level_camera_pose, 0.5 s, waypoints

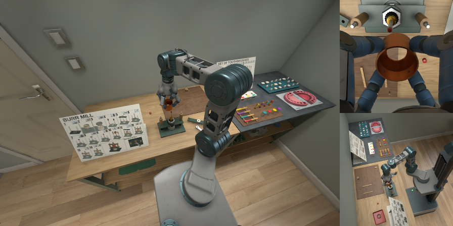R -10 492 500, 0 100 1, -88 -1 48, 54, tips 0 -36 157, 38 0 157, 0 37 157, -35 0 157. Base. Head -15 50. Camera 1562, 0 76 64, 100 0 0
R497623375500600501412499548054t500500500i500500500m500500500r500500500 B500500500 E500500

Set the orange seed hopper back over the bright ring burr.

R503623369500600500412500548039t500507498i488500496m500488496r511500496
